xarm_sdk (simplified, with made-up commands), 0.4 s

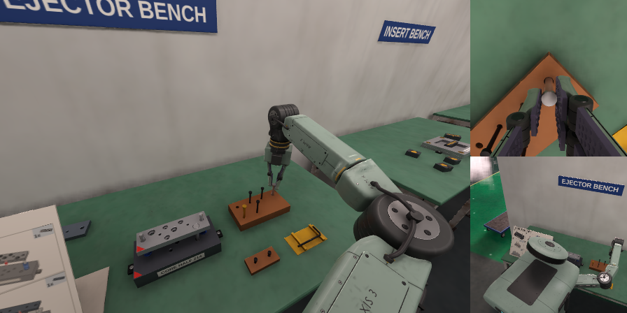R 707 -305 92, 0 0 -100, -57 -82 0, 14. Base. Camera 243 -25 495, 84 -24 -49, -27 -96 0
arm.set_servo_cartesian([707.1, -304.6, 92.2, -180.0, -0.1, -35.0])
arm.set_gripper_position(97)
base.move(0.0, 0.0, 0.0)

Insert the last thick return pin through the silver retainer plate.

arm.set_servo_cartesian([705.8, -299.0, 154.1, -180.0, -0.1, -35.0])
arm.set_gripper_position(69)
base.move(0.1, 0.1, 0.0)
